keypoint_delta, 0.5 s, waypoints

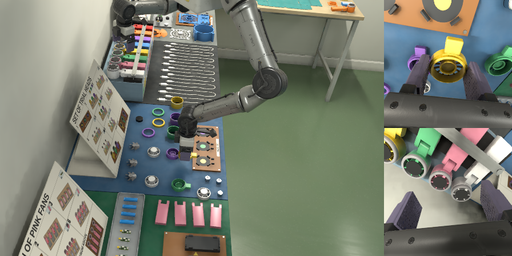R -231 935 1691, -5 100 6, 67 7 -74, 94. L 74 1111 1184, 0 100 0, -2 0 -100, 56. Base. Camera 1182, 6 64 77, 100 -9 0

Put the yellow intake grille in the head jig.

R500500500 L577518521501500509500500490 B500500500
